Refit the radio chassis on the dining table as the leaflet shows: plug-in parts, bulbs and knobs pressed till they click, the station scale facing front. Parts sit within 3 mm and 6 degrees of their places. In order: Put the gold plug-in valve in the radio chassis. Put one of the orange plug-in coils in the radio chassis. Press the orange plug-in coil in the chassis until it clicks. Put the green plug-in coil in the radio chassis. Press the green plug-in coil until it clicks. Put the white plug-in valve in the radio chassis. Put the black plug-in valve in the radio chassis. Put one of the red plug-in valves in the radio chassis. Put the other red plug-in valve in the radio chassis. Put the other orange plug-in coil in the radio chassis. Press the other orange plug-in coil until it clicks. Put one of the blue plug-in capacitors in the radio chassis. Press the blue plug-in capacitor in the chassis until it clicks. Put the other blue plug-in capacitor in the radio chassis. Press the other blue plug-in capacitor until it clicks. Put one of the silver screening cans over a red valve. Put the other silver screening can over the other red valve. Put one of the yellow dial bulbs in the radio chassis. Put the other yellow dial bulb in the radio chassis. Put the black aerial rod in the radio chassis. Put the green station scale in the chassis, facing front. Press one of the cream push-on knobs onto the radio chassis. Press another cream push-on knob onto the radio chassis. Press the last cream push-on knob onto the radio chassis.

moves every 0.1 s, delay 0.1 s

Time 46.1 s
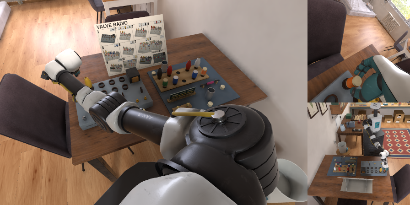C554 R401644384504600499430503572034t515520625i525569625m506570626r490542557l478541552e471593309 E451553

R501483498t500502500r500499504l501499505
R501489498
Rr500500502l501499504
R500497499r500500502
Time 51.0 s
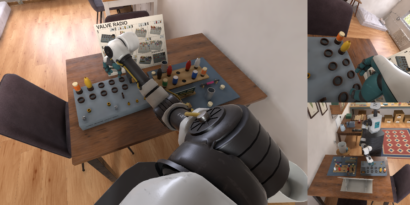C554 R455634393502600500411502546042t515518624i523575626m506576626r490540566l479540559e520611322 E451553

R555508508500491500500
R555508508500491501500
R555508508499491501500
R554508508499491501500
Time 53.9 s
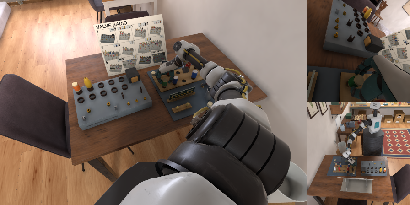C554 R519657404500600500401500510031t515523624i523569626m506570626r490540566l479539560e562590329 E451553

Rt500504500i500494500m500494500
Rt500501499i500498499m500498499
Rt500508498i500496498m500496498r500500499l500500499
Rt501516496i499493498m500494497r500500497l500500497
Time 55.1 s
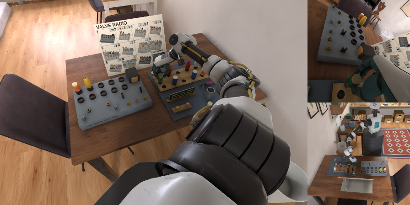C554 R510644403500600500401500512020t515527624i524565626m506560624r490540560l479539554e565585330 E451553

R449470494500503500500t502512497i498489497m500500501r500501498
R448471494500503500500l500501499
R446475494500503500500m500499500r499501499l500501499
R445482494500503500500t503512497r499501499
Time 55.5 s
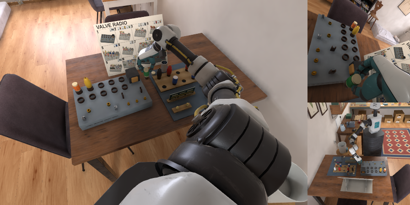C554 R490632401500600500401500516021t514527624i524566626m506561625r491541558l479540552e555592331 E451553

R443489494500503500500
R442496493500503500500t503511497m500497498r500501499l500501499
R442501493500503500500t503507498i499491497m500499499r500501499
R443503493501503500500t503509498i499490497r500502499
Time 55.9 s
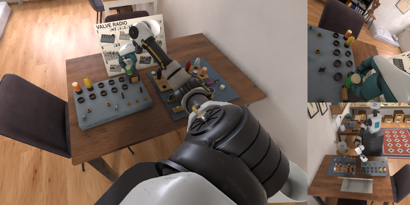C554 R467628399500600499402500520020t514528624i524566626m506560624r490542557l478541551e531601331 E451553

R443504493501503500500t503511498m500499500
R443504493501503500500t503513497i498490497m500498499
R445505494501503500500t503515496i498489497m500497499
R452508494t503517495i498487496
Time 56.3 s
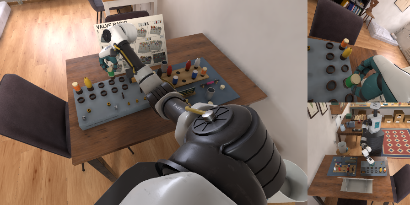C554 R448630397500600499403500524020t515527624i524565626m506559624r490543556l478542550e507602327 E451553

R464514495501502500500t503518495m500497499
R479520497t503517495
R491525498
R498521498
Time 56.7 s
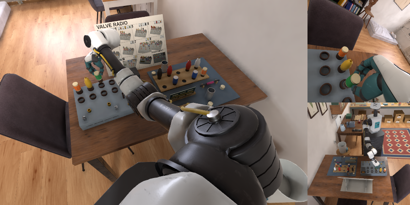C554 R430636395500600500404501527018t515528624i524565626m506558623r490543556l478542550e494599324 E451553

R500511498t503514496m500499499
Rt503511498i498489497m500500499
hold
Rt504511497
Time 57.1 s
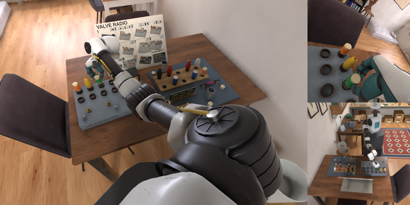C554 R429642395500600500404500527018t515528624i524565626m506558623r490543556l478542550e493600323 E451553

R500498499499500501500m500500501
R501497505494500503500
R502496510490500505500
R503496509492501504500t502513497i498488496m500499499
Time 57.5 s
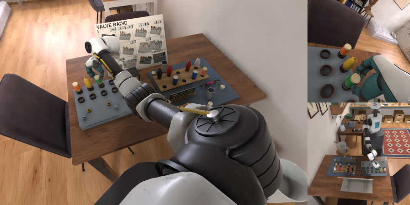C554 R428642395499600499404500527019t516527624i524566626m506558623r490543556l478542550e493598324 E451553

Rt503514496i497487496m500498499
R500500498499500500500t503513497i498488496m500499500
R500500497t503512497m500500501
R500502498
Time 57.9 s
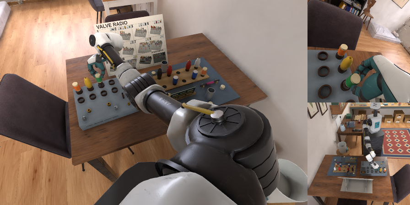C554 R429642398495599490404498528019t516527624i524565626m506558623r490543556l478542550e492593328 E451553

R501504498
R500504499
R501505498
R500505497t503514497m500499499
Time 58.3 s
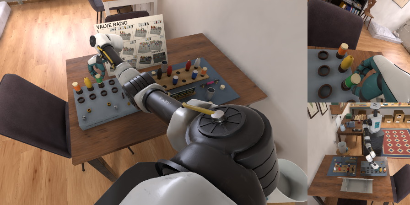C554 R429643398495599489404498527019t516527624i524565626m506558624r490543556l478542550e492592328 E451553

Rt503516495i498488496m500498498
Rt504518495i497487496m500497498
Rm500498499
hold
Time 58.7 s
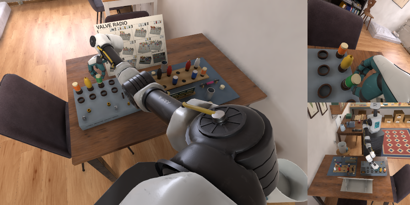C554 R429644399495599490404498527018t515527624i524565625m506557623r490543556l478542550e491591329 E451553

R500500496
R500494496
R500489496503500499500
R500484496508500498500t503514496i499488496m500499499
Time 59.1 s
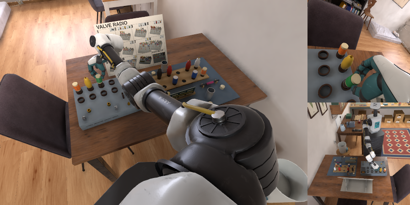C554 R429643398495599489404498527019t516527624i523565626m506557623r490543556l478542550e491592328 E451553

R500487495509500497500t502511497i499489497m500501500
R500495495506500498500
R500503497
R500505499m500499500
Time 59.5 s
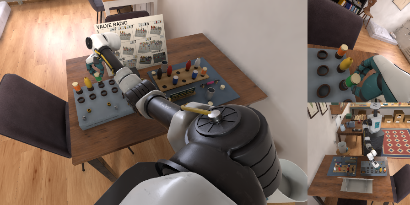C554 R429640397498600499404499527019t516527624i524566626m506558623r490543556l478542550e493598325 E451553

R500504499
hold
hold
hold
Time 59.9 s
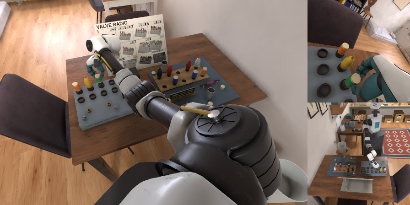C554 R429642397498600499404499527019t516527624i524566626m506558623r490543556l478542550e493598324 E451553

R502498500497500501500
R502498502494500502500
R502498502495500502500
R500500500
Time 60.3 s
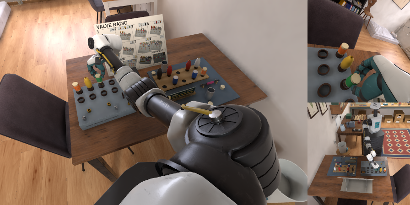C554 R429642398497600494404498527019t516527624i524566626m506558623r490543556l478542550e493596326 E451553

R500502498
R500503498
R500505497
R500505498
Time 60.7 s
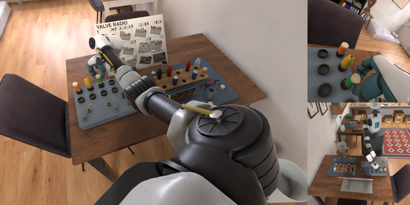C554 R429644398496600493404498527019t516527624i524566626m506558623r490543556l478542550e493595327 E451553

hold
hold
hold
R501498498
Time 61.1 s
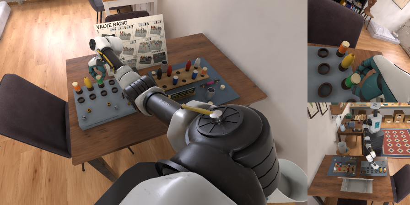C554 R429645398496600493404498527019t516527624i524566626m506558623r490543556l478542550e492594327 E451553

hold
Rt501506499i499494499
Rt500499500i500499500
Rt500498500i500502500m500502500
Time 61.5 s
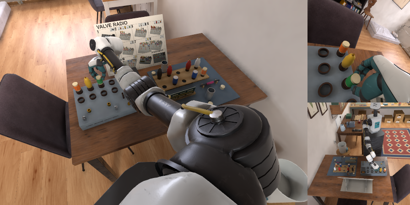C554 R429645398496600493404498527020t516527624i524566626m506558623r490543556l478542550e492595327 E451553

R500498498t500496500i500504500m500505500
Rt500494500i500506500m500511501r500499502l500499501
Rt500496500i500504499m500510501r500496504l501498505
Rt500499500m500507501r500499505l500499504
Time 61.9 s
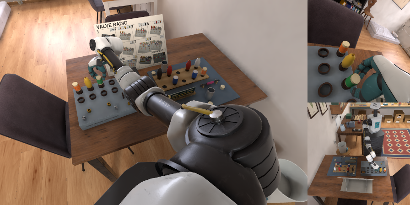C554 R429645398496600493404498527032t515522624i524571626m506566624r490543557l478541551e492595327 E451553

Rm500504501r500499503l501498504
Rr500501504l500499504
R500496499l501499504
R500492499r500500503
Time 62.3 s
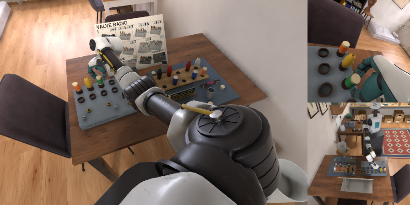C554 R429646398496600493404498527035t515522624i524572625m506572625r490541562l478539557e492595327 E451553

R501486498r500500502
R501483498l500500501
R501483498r500499501
R500486499r500499501
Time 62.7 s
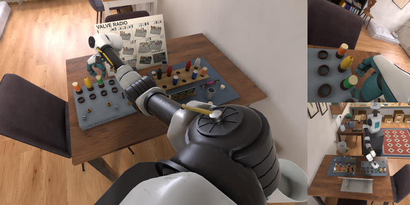C554 R429641398496600493404498527035t515522624i524572625m506572625r490541565l479539559e493595327 E451553

hold
R500496499
hold
hold
R499499493t500504500i500496500m500495500
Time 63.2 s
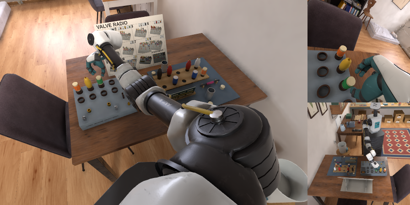C554 R429639398496600493404498527035t515522624i524572625m506572625r490540566l479539560e493594327 E451553

R498499488
R498500489t499504500i500496500m500495500
R499500495t499503500i500496500m500495500
Rt500503500i500496500m500495500
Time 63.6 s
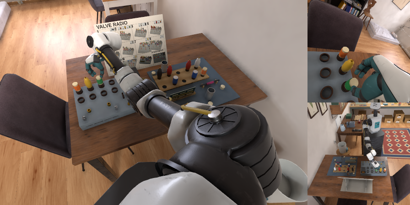C554 R428639395496600493404498527027t515525624i524568625m506567625r490540566l479539560e494597325 E451553

R500499499t500503500i500496500m500495500
R500499499t500504500i500496500m500495500
Rt500504500i500496500m500495500
R501499498t500504500i500496500m500495500
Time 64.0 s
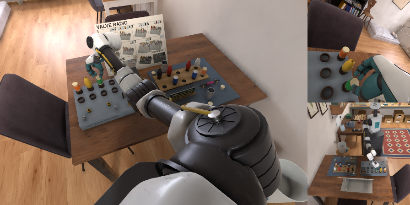C554 R428639395496600493404498527019t515528624i524564625m506561625r490540566l479539560e493597325 E451553

R501500498t500504500i500496500m500495500
R501503498t500504500i500496500m500495500
R501507498t500504500i500496500m500495500
R502516496t500504500i500495500
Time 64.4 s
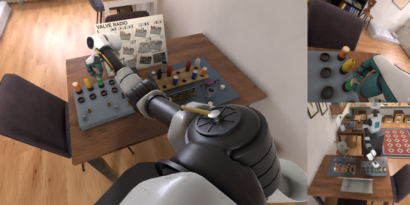C554 R428640396496600493404498527006t515534624i524558625m506554625r490540566l479539560e494597325 E451553

R503525495t500504500i500495500
R504527495t499504500i500495500
Rt499503501
Rt499503501
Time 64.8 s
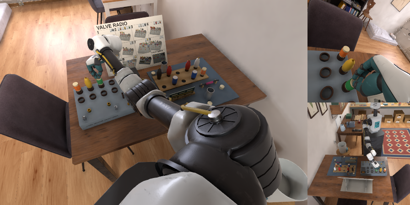C554 R427641397495600496404496527000t516539624i524552626m506551625r490540566l479539560e492597327 E451553

Rm500501500
Rt499508497i498495498m500496498r500500499l500500499
R500517496t500516493i497490496m499491496r500500497l501500497
R498500498t500521490i496487495m499489495
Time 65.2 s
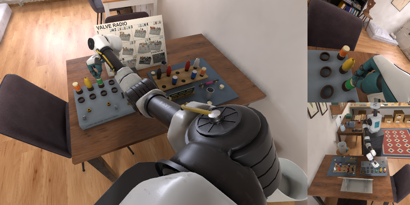C554 R428641398495600495404497527000t518543624i524552626m506551624r490540566l479539559e492597328 E451553

R498492499r500500497l501501497
R499490498r500500497l501500497
Rr500500497l500500498
Rr500500497l500500498
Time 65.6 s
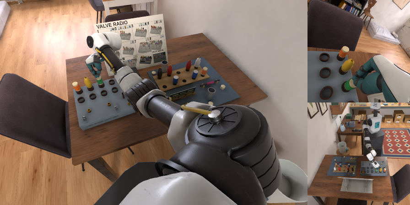C554 R429639395496600493404498527000t516544623i523551626m506546623r490540561l479539555e494597325 E451553

Rr500501497l500500498
R502497500500501500500t501518492r500500498
R509492502500503500500t500509496i499497498m500502500r500500501l500500501
R518485505500506500500t499489500i502514501m501517502r500498503l501499502
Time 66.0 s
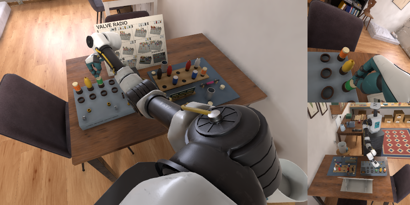C554 R429638395496600493404498528000t516544623i523551626m506546623r490541558l479539553e494597326 E451553

R531486509501510499500t498475501i501522500m501524502r500500506l500500504
R542490512500514499500t498474501m501524502
R548495513500516499500t500484501i500512499m499514501l500500502
R548496514500516499500r500500502l500500502
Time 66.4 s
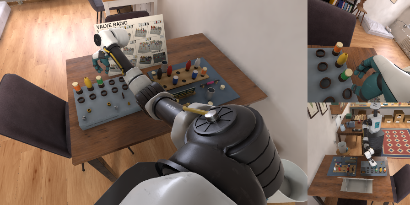C554 R440634399496600494408499540030t515524624i524570626m507569625r491540563l479539557e503602326 E451553

R548497514500517499500
R547497514500517499500r499500502l500500502
R546496513501516499500
R543496513501514499500
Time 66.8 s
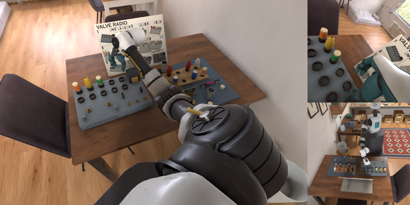C554 R459634405496600495420500560041t515518625i524575625m506575625r490540566l479539559e519605327 E451553

R537497511500512499500
R528497508500509499500
R515497503500505500500
hold
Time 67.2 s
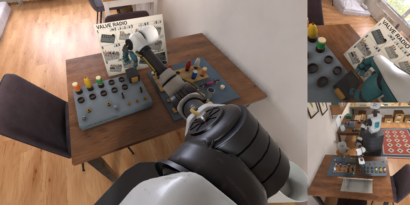C554 R473633410496600496431500573041t515518625i524575625m506575625r490540566l478539560e532604328 E451553

R500499498500501500500
hold
hold
hold
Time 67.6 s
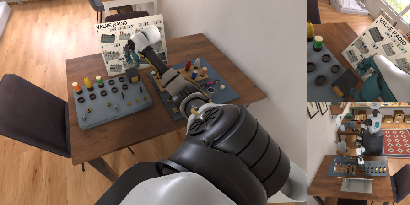C554 R475633411496600496433500574041t515518625i524575625m506575625r490540566l478539560e533604328 E451553

B499498500
B497492500
R501498499 B493483500
B490474501
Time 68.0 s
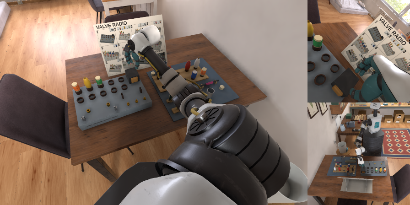C554 R475633411496600497433500574041t515518625i524575625m506575625r490540566l478539560e534604328 E451553

B487468501
B486464501
B485462500
B486463500
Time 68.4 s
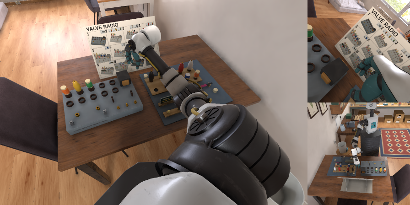C554 R476633411496600496433500574041t515518625i524575625m506575625r490540566l478539560e534604328 E451553

B487467501
B489472501
B491479500
B495489500
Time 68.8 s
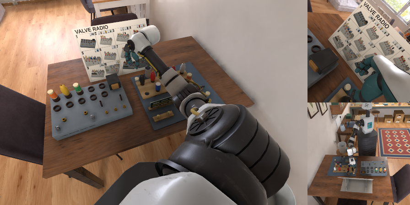C554 R474633410496600496433500574041t515518625i524575625m506575625r490540566l478539560e531604327 E451553

hold
hold
hold
hold
